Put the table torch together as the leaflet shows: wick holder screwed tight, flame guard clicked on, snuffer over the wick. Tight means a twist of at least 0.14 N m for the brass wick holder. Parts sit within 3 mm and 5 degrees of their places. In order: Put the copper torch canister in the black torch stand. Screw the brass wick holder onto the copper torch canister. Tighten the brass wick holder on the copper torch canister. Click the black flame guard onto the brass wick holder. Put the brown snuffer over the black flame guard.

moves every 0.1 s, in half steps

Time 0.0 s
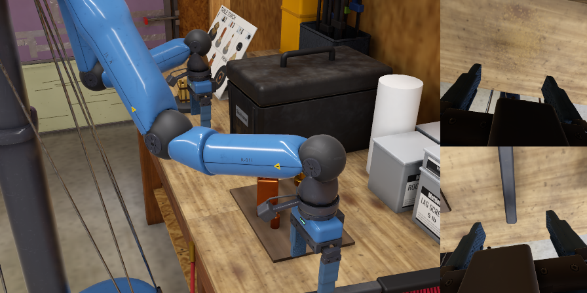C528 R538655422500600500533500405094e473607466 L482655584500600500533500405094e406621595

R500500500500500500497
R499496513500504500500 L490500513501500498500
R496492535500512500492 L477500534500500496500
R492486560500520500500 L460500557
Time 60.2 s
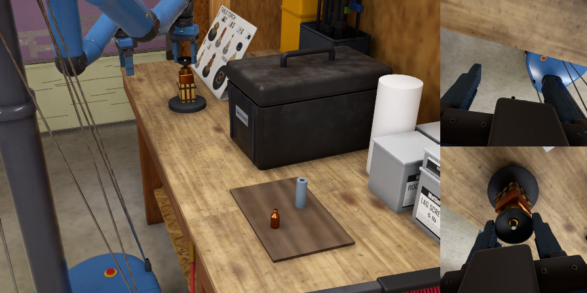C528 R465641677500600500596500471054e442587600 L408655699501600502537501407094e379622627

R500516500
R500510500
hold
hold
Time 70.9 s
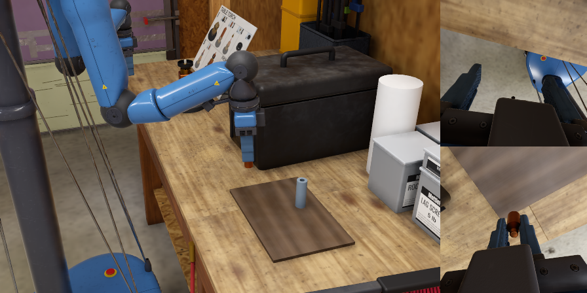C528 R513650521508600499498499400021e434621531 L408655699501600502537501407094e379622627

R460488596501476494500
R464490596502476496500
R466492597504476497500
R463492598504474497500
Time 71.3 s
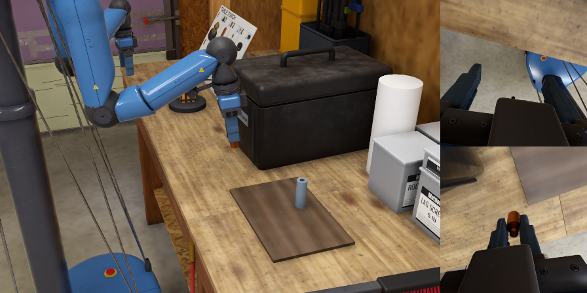C528 R504647543512599501516499401021e425622532 L408655699501600502537501407094e379622627

R463490598504474497500
R463490598504474495500
R463488598504474495500
R462488600505474498500
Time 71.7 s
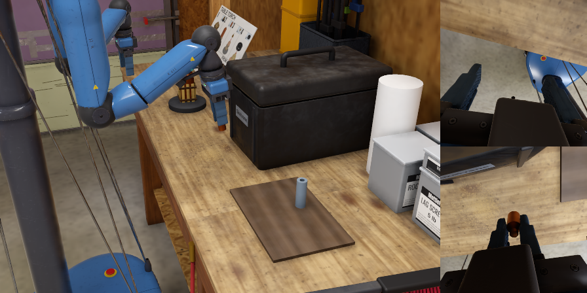C528 R496645564515599505535500406021e421622532 L408655699501600502537501407094e379622627

R462488600505474498500
R463488598505474498500
R463486598505474498500
R464486600505474498500
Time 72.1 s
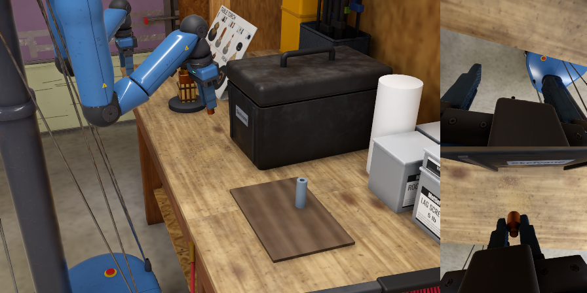C528 R488642585515598511553501415021e424622534 L408655699501600502537501407094e379622627

R464488600505474498500
R466488601504474500500
R469486600504476500500
R469486600502476501500
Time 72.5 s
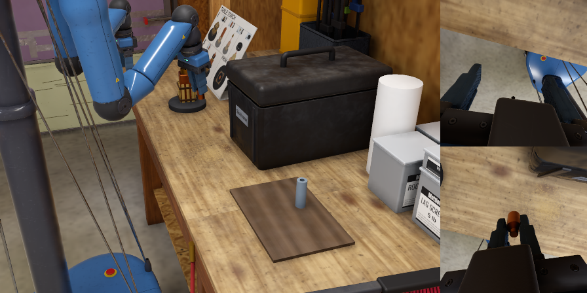C528 R480639607513598516568503427021e429621543 L408655699501600502537501407094e379622627

R469484600502474501500
R469482600503474499500
R467478600501474498500
R464474596501472498500
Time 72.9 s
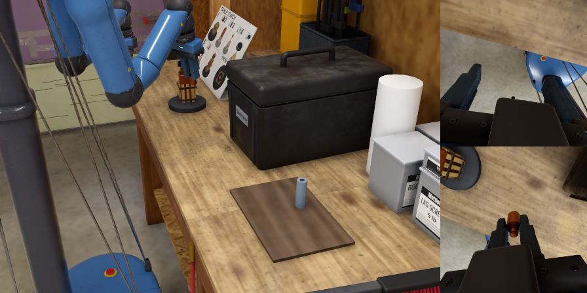C528 R473635629511598519581502442021e434617557 L408655699501600502537501407094e379622627

R465472594501472498500
R471476595497476501500
R478480596492478503500
R487486596484482506500
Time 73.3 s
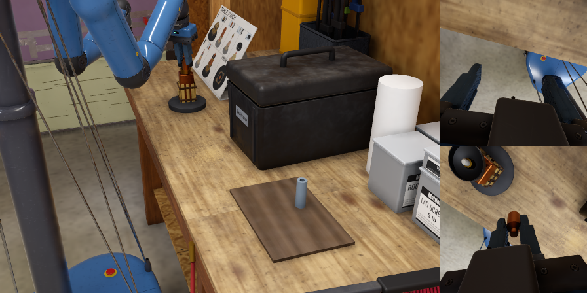C528 R466630650507598517591501458021e437610574 L408655699501600502537501407094e379622627

R494490595479484507500
R496494589479488507500
R496496581481490506500
R497496565489490504500
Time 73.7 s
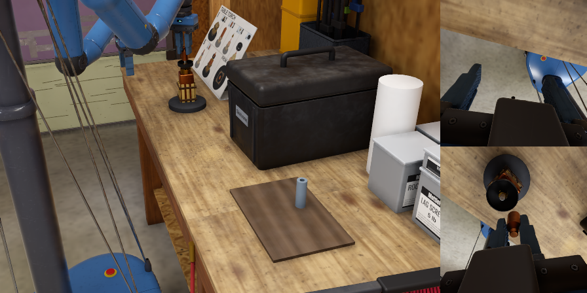C528 R465629670500600501595500468021e441592596 L408655699501600502537501407094e379622627

R496498549499492502500
R498500526
hold
hold
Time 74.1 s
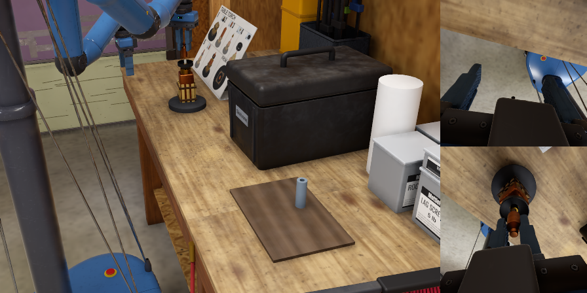C528 R465629677500600500596500471021e442585602 L408655699501600502537501407094e379622627

hold
R501514498
R501526498
R499528497
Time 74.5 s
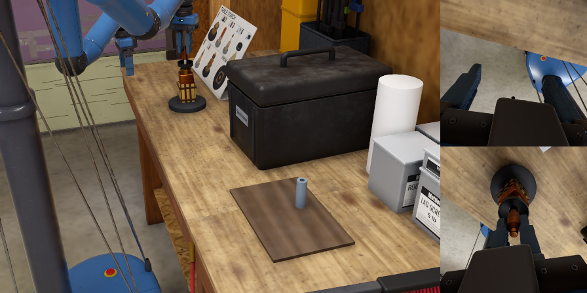C528 R465632677500600500596500471021e442586601 L408655699501600502537501407094e379622627

R500522500
R500520500
R500516500
R498514499
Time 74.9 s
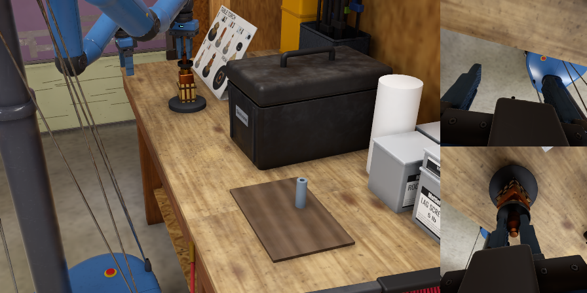C528 R465636677500600500596500471021e442587601 L408655699501600502537501407094e379622627

R500514500
R500508500
hold
hold
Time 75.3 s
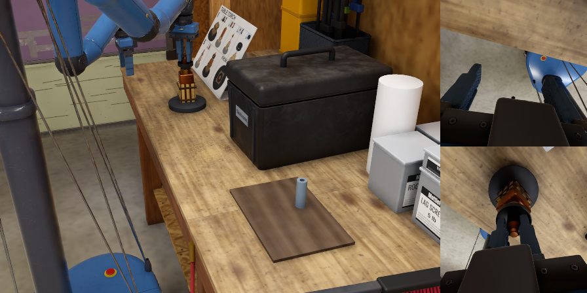C528 R465638677500600500596500471021e442587600 L408655699501600502537501407094e379622627

R500500500500500500523
hold
hold
hold
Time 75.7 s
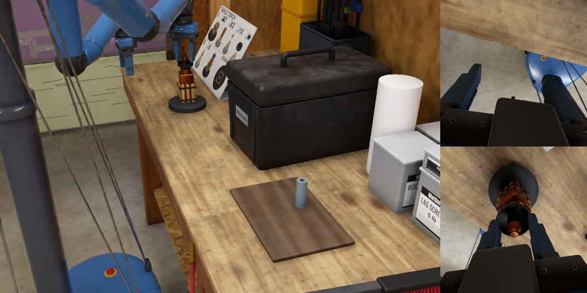C528 R465638677500600500596500471044e442587600 L408655699501600502537501407094e379622627

hold
hold
R499486497
R499460497
R494444484501500498512
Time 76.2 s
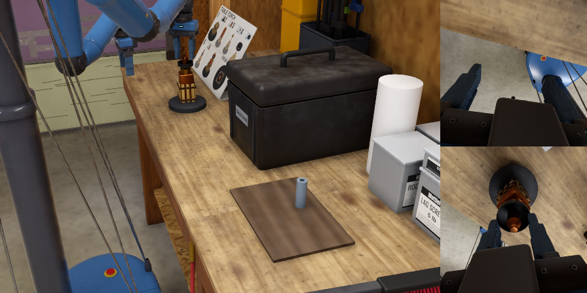C528 R465634676500600500596500471044e442587600 L408655699501600502537501407094e379622627

R488442461505500498500
R483456445513500495520
R482474440524500492500
R480484432529500490520
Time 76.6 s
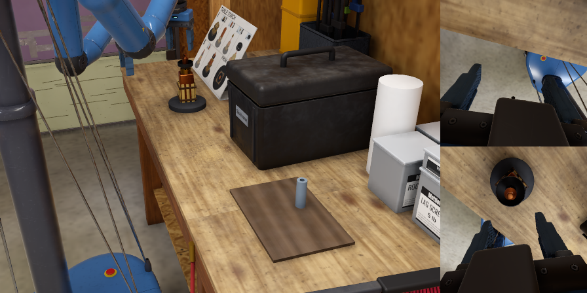C528 R462624666504599512596500471064e438599590 L408655699501600502537501407094e379622628

R477484420531500491500
R475486423526500493508
R481490439518500495500
R489494463508500497500
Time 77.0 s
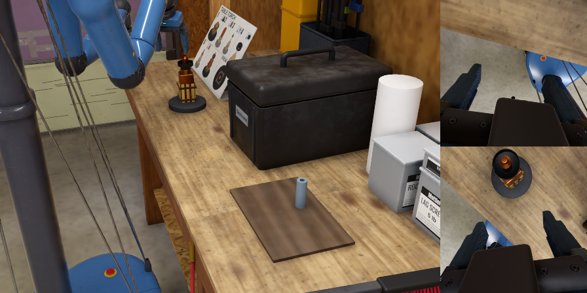C528 R457621651509595531596500471085e433612571 L408655698501600502537501407094e379622627

R495498487503500499500
hold
hold
hold
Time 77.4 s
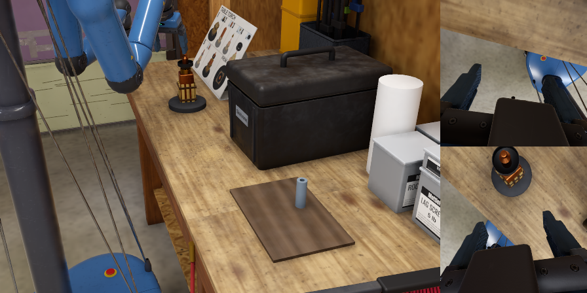C528 R456621649510594532596500471085e432613569 L408655699501600502537501407094e379622627

hold
hold
hold
hold
hold
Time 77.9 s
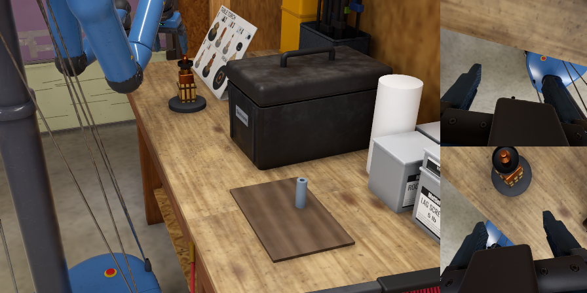C528 R456621649510594532596500471085e432613569 L408655699501600502537501407094e379622627

hold
hold
hold
hold
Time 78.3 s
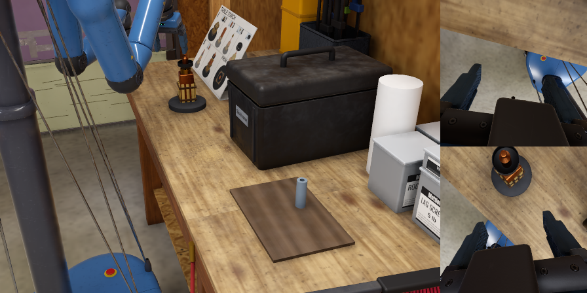C528 R456621649510594532596500471085e432613569 L408655699501600502537501407094e379622627

hold
hold
